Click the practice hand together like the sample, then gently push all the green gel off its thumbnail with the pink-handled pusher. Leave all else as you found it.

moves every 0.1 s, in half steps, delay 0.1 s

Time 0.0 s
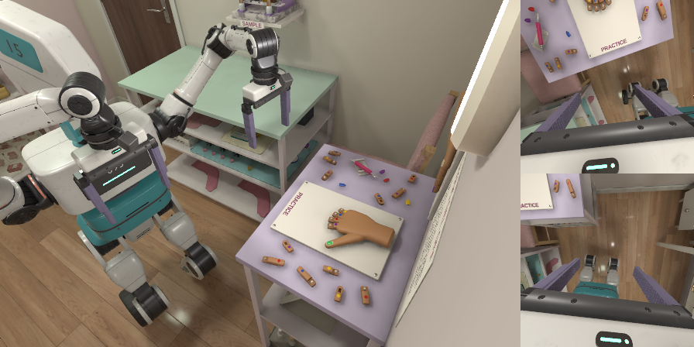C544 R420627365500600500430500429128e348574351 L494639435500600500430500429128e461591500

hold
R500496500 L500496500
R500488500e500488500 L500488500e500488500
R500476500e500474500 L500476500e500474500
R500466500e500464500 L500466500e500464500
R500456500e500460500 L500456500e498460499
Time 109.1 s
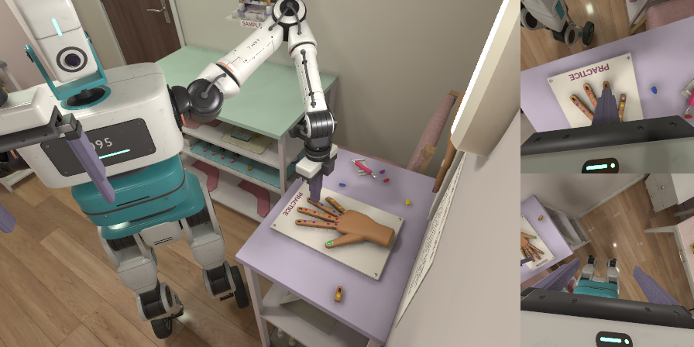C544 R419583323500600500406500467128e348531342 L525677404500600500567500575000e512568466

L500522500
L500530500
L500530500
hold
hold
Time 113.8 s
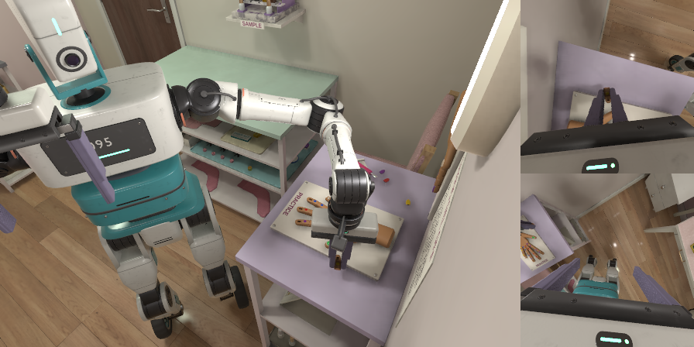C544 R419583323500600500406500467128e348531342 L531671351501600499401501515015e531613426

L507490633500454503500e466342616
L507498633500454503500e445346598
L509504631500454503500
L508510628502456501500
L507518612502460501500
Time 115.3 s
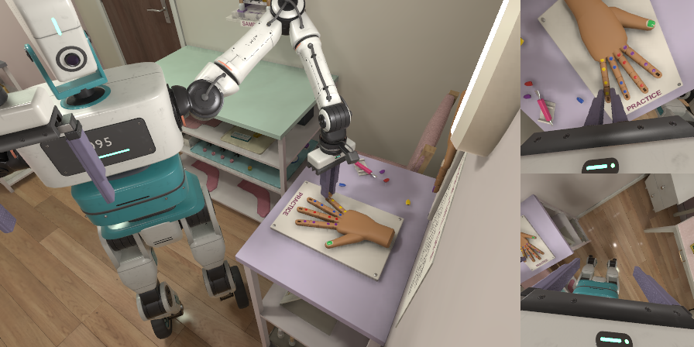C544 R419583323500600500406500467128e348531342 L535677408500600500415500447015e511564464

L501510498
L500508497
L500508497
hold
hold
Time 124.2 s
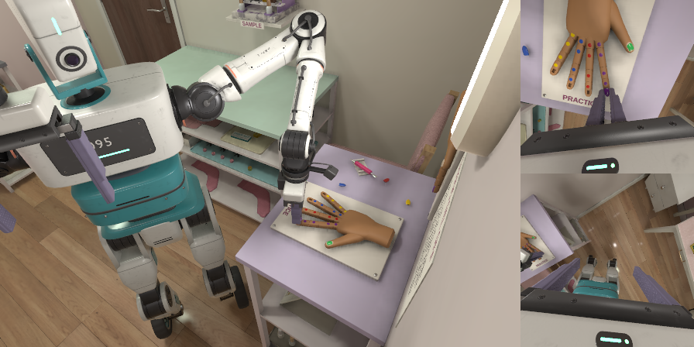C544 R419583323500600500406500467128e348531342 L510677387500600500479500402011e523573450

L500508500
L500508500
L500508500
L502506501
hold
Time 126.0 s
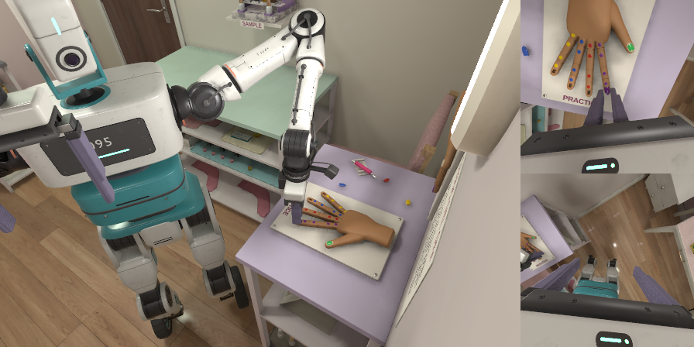C544 R419583323500600500405500467128e348531342 L510677387500600500479500402016e522572451

hold
L500500500500500500484
hold
hold
hold
hold
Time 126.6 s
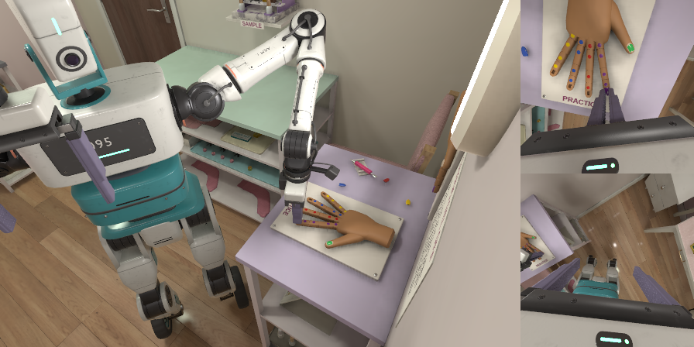C544 R419583323500600500406500467128e348531342 L510678387500600500479500402000e523572451

hold
L500502500
L500510500
L499518502
L500522500
L500530500
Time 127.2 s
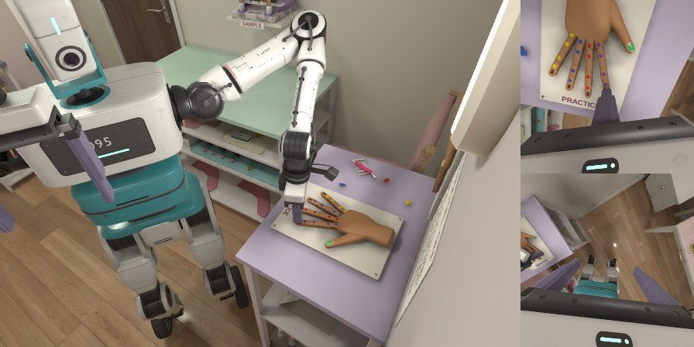C544 R418583323500600500406500467128e348530342 L510679386501600499479500402000e523573450

L500530503
hold
hold
hold
L502512501
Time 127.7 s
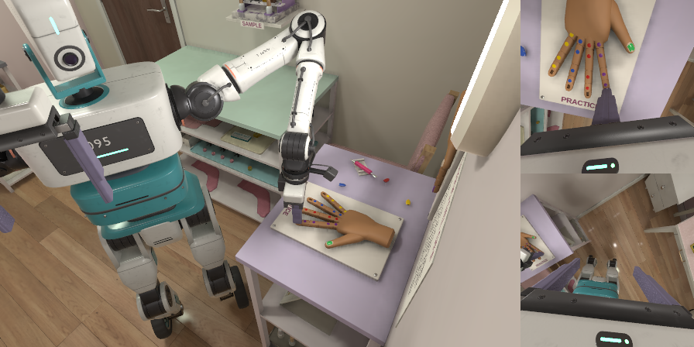C544 R418583323500600500405500467128e348531342 L510679386501600499479500402000e523573450

L502498501
L500484500
L503472503500504500523
L519458511500524500500
L543452524500548500500
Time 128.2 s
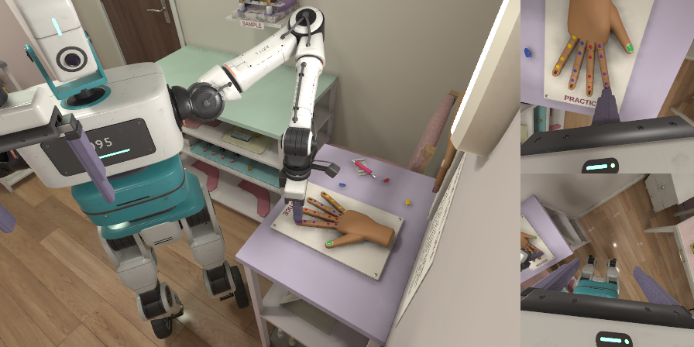C544 R419583323500600500406500467128e348531342 L512673388500600500472500404000e520569453

L567458536500564500500e459462539
L581468543500572500500e465486544
L590476548500578500500e472502542
L596486554501582498500e481508531
L601492555501586498500e492510519
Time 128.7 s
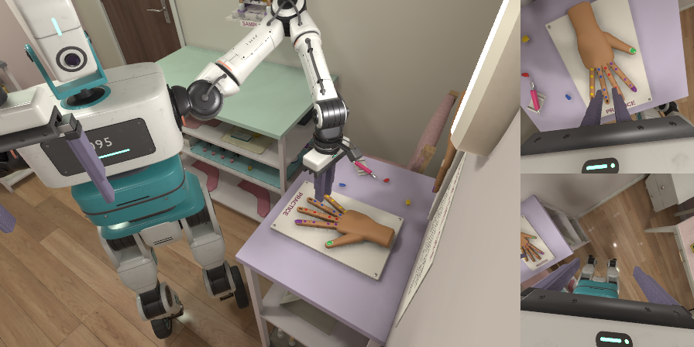C544 R419583323500600500405500467128e348531342 L532665398500600499423499437023e512564462

L603498554501588498500
L605504556501588498500
L607512557501590498500
L608518558501592498500
L608528558501594498500
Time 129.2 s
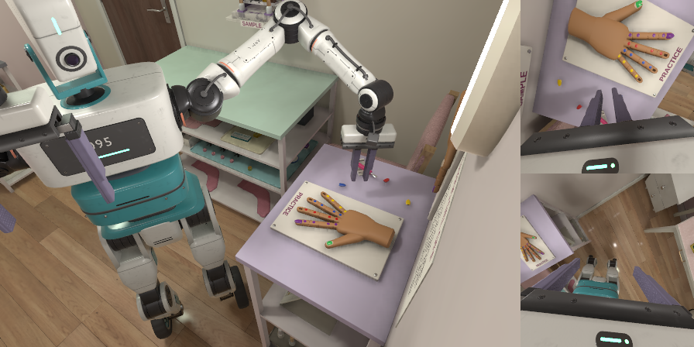C544 R419583323500600500405500467128e348531342 L560666413499600499401499514023e513570465

L605536556501594498500
L590546546501584496500
L571552537501572496500
L546546523500554497500
L523536510501536498500
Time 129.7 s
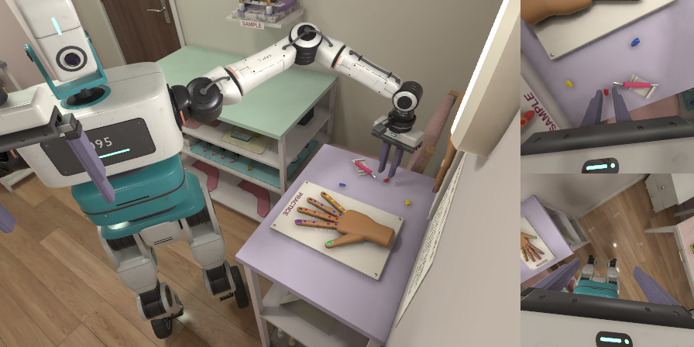C544 R419583323500600500406500467128e348531342 L584677426499600499438500578023e521583460

L509522502503518497500
hold
L500502500
L501500498500500500500
hold
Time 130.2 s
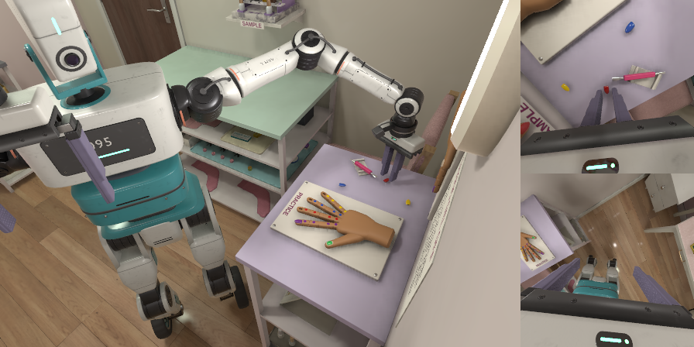C544 R419583323500600500405500467128e348531342 L586681427500600500448500585023e523586457

hold
L498512499498496499500
L497522500498494499500
L498520499500496500500
L498512499500498500487
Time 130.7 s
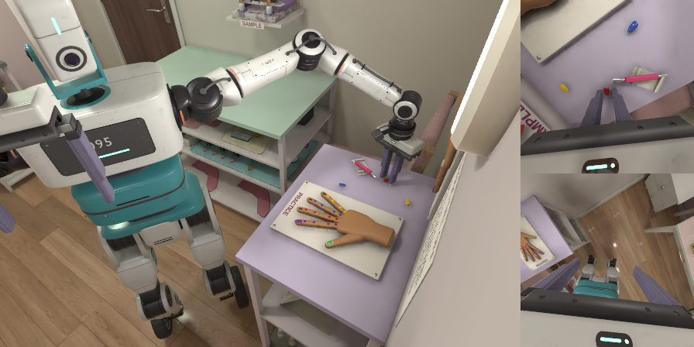C544 R419583323500600500406500467128e348531342 L586684427500600500445500584023e523587457

L500504500
hold
hold
hold
L500500500500500500497
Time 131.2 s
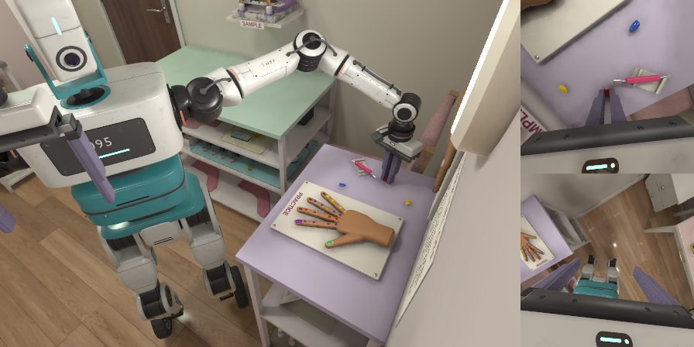C544 R419583323500600500405500467128e348531342 L586685427500600499445501583012e523587457

L500498500
L500486500
L498470499500498500500
L484456494500480500500
L462448486500458500500
L434446475500436500500
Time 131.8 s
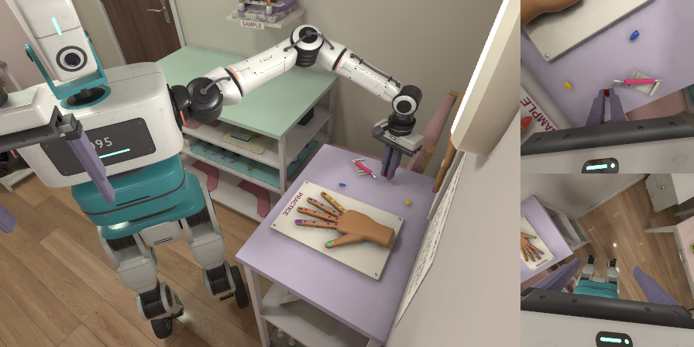C544 R419583323500600500405500467128e348531342 L583677426501600499436501577011e522584459

L408450466499422502500
L393462459499416502500
L389474457500414503500
L386484458500414503500
L385492456499416502500
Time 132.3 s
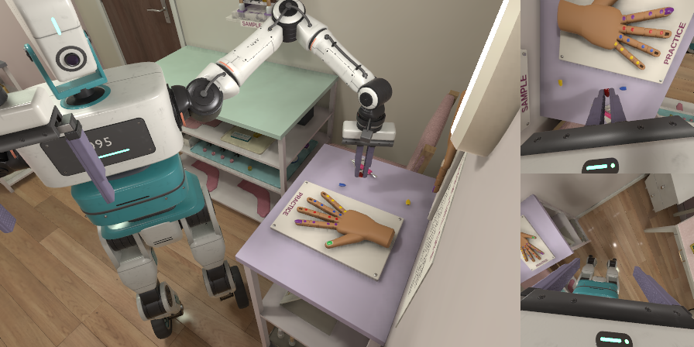C544 R419583323500600500405500467128e348531342 L557666416501600500401501513011e511569467

L383500455497416503500
L386506455497416503500
L392514457497418503500
L398522460497420503500e507474464
L409532464499428502500e521486460
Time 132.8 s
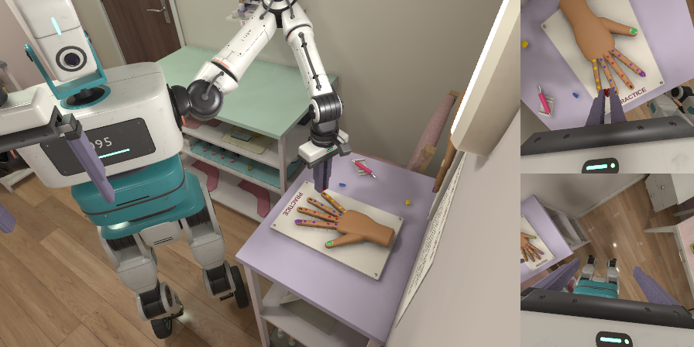C544 R419583323500600500405500467128e348531342 L526668404501600500420501440011e507559465

L425538470500438503500e533506465
L452538480497454503500
L477532490499470502500
L490518497499484502500
hold
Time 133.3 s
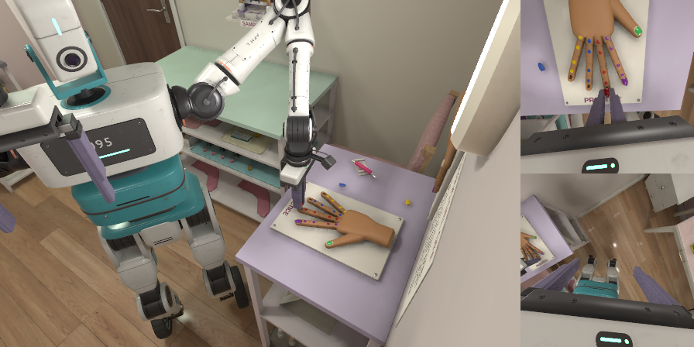C544 R419583323500600500406500467128e348531342 L512677399500600500454500411011e513560456

hold
L501506498
L503512497
L503510500
L503508500
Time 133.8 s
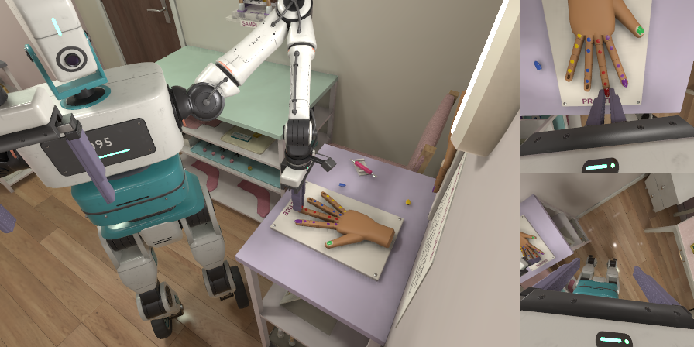C544 R419583323500600500405500467128e348531342 L512678398500600500455500411011e515561455

L500506500
L498506499
L500504500
hold
hold
L500500500500500500505
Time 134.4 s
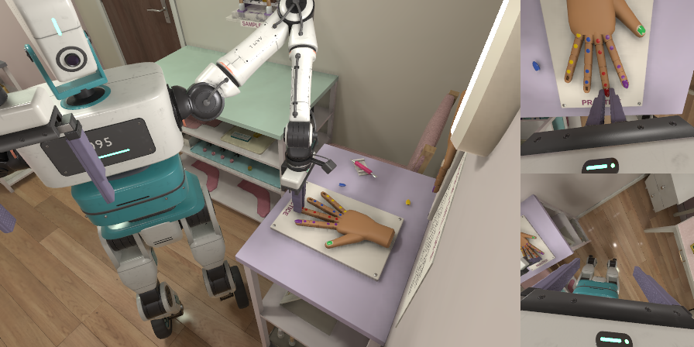C544 R419583323500600500405500467128e348531342 L512680398500600499455500411011e516562455

hold
hold
hold
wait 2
L500496500
L500486500
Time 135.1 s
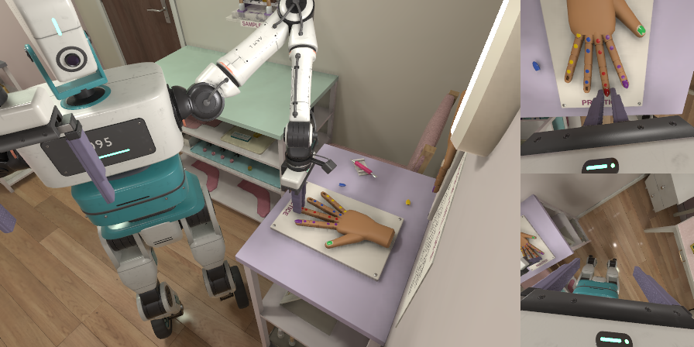C544 R419583323500600500405500467128e348531342 L512680398500600499455499411016e516562455

L500484500
L500494500
L502502501
L502502501500500500484
hold
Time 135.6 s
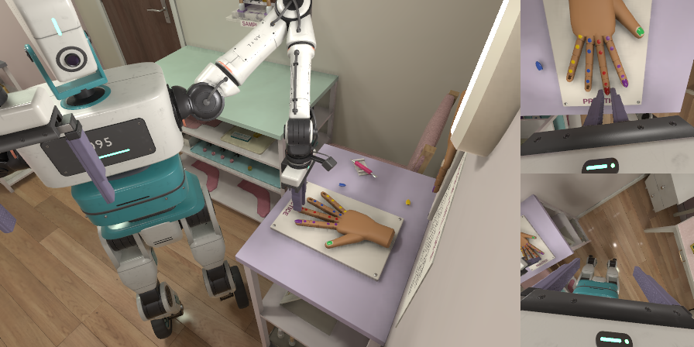C544 R419583323500600500406500467128e348531342 L513678399500600499455500411016e514561456

L500500500
hold
hold
hold
L500502500
L500510500
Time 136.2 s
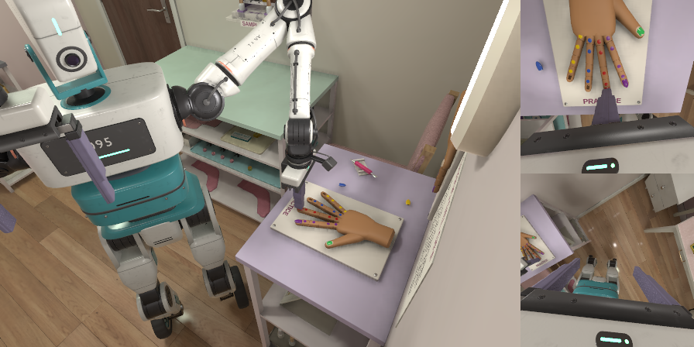C544 R419583323500600500406500467128e348531342 L513678399500600499455500411000e514561456

L500518500
L500522500
L500530500
L500530500
hold
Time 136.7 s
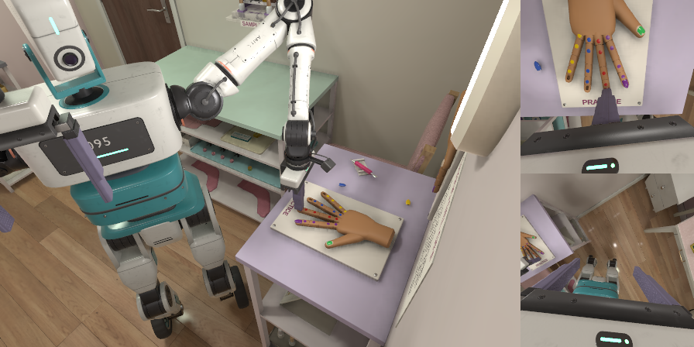C544 R418583323500600500406500467128e348531342 L512679399501600499455500411000e516562455

hold
hold
L502512501
L502498501
L500484500
L503474503502498501523
